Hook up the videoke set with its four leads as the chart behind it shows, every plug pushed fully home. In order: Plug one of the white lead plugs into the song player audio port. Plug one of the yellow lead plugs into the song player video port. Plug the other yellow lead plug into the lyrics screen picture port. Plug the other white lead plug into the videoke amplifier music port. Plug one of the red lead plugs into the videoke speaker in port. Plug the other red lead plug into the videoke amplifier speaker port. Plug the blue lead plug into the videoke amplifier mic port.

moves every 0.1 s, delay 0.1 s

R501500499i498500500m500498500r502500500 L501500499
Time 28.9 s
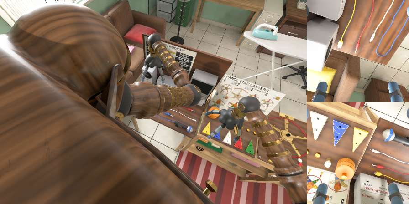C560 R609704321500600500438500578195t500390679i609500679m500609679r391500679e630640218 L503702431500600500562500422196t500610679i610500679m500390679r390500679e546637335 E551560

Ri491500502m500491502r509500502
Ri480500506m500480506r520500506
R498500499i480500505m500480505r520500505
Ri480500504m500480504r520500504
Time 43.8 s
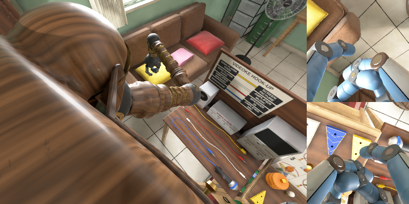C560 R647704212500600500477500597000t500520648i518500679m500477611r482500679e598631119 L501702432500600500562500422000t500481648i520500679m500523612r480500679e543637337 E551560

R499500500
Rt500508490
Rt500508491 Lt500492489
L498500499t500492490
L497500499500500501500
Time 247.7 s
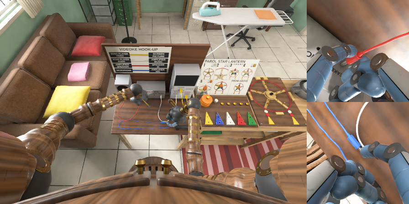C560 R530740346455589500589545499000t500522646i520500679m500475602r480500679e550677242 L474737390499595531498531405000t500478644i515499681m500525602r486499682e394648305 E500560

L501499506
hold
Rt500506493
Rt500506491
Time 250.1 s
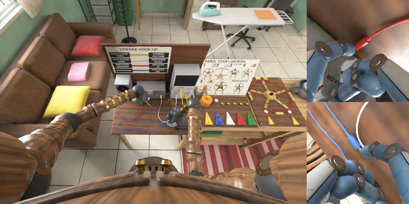C560 R531740346455589500589545499000t500522647i520500679m500476602r480500679e550677242 L476744392498594533504533406000t500478647i520500679m500524603r480500679e400651305 E500560

Rt500506491 L500510499
Rt500506490 L500505499
Rt500506491
Lt500494493
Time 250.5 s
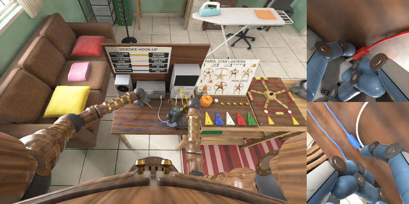C560 R530740346455589500589545499000t500523645i520500679m500476602r480500679e550677242 L477749392497594534506534406000t500478645i520500679m500524603r480500679e402652304 E500560

L501499499
Rt500505493 Lt500494494i492500499r508500499
Rt500505494 Lt500494494
Li491500498r508500499
Li490500497r510500497
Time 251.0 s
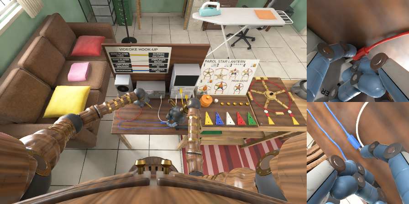C560 R530740346455589500589545499000t500522646i520500679m500475602r480500679e550677242 L477749392497594534505534406000t500478647i515500679m500524603r484500678e402653304 E500560

Rt500506493 Lt500494490i489501496r509501498
Rt500506491 Li488501495r509501498
Rt500506491 Li486501493r510501497
Li483501490r514501493
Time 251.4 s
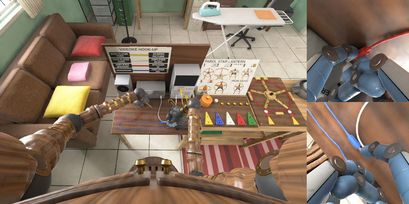C560 R530740346455589500589545499000t500522645i520500679m500476603r480500679e550677242 L477749392497594534505534406000t500478645i511500679m500524603r486500681e402653304 E500560

Lt500494493i483501489r515501492
Lt500494494i483502489
Rt500506493
Rt500506494
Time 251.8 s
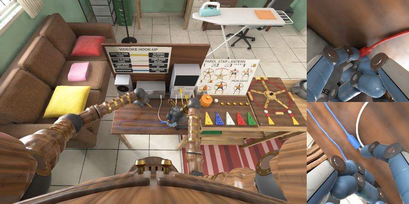C560 R530740346455589500589545499000t500523645i520500679m500475602r480500679e550677242 L477749393497594534505534406000t500478647i508500677m500524603r484501682e402652304 E500560

hold
Rt500506493 L501501497500501500500
L502500488500508500500
Rt500506492 L503500479500515500500
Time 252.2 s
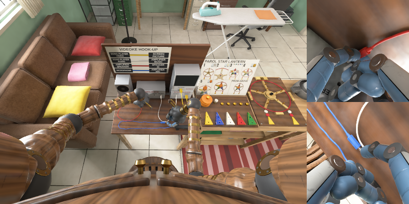C560 R530740346455589500589545499000t500522647i520500679m500476602r480500679e550677242 L477749392498594534503535406000t500478647i507499677m500524603r484501682e400652303 E500560

Rt500506490 L503500479500517500500
L503500484500518499500e483489503
L503500488499519499500
L503500490499519500500
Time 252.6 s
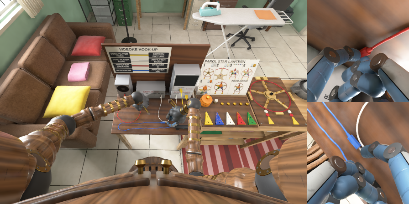C560 R531740346455589500589545499000t500523645i520500679m500476602r480500679e550677242 L478749385506594535482535408000t500478647i506500677m500524603r484501682e394650302 E500560

L505501489499519500500
Rt500505493 L504501489499519500500
Rt500505494 L504501489499519500500
L504501489499519500500e492482516
